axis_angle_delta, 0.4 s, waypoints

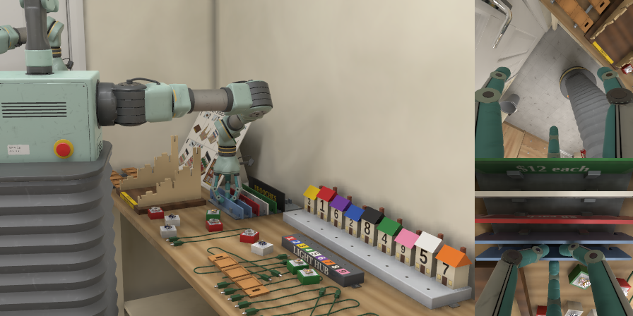R 421 -503 34, 0 1 -100, -99 17 0, 20, tips 0 -18 147, 16 9 146, -15 9 146. L 615 70 340, 0 0 -100, 0 -100 0, 142, tips 0 82 147, 71 -41 147, -71 -41 147. Base. Camera -1553 -318 666, 96 -11 -24, -11 -99 1

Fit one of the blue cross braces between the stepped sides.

right position: 0.0 0.0 0.0; gripper: 0.5; thumb: 0.0 0.9 0.0; index: -0.7 -0.4 0.0; middle: 0.7 -0.4 0.0
left position: 0.0 0.0 0.0; rotation: -0.55 0.83 -0.11 0.1
base: 0.0 0.0 0.0
